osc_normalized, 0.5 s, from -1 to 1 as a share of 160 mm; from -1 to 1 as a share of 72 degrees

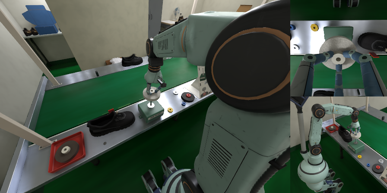R 412 -86 228, 6 -1 -100, 52 86 2, 29, tips 0 -23 145, 19 10 146, -19 12 146. Base. Camera 51 169 618, 61 -35 -70, -50 -87 0

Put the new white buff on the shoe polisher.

[0.024, -0.005, -0.182, 0.008, 0.035, 0.000, 0.81, 0.000, 0.000, 0.000, -0.001, 0.006, 0.002, 0.000, 0.000, 0.000, 0.000, 0.000, 0.000]
